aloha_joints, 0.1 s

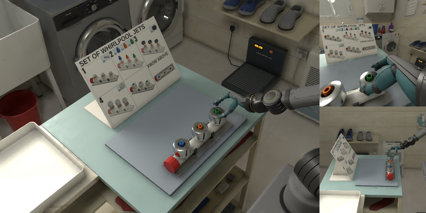R joints 114 48 84 139 14 -9 -11, 456 -106 961, 49 57 -66, 77 -63 2, 58, tips 14 6 104, 17 77 107, 2 77 105. Torso joints 540. Base. Camera -15 642 1849, 51 -49 -70, -73 -68 -6
[1.983, 0.843, 1.472, 2.433, 0.250, -0.160, -0.189, 0.72, 0.014, 0.006, 0.104, 0.017, 0.077, 0.107, 0.002, 0.077, 0.105, 0.540, 0.000, 0.000, 0.000]

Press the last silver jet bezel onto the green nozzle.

[2.187, 0.696, 1.719, 2.433, 0.346, -0.012, -0.111, 1.00, 0.013, -0.009, 0.104, 0.018, 0.087, 0.105, 0.003, 0.088, 0.105, 0.540, 0.000, 0.000, 0.000]
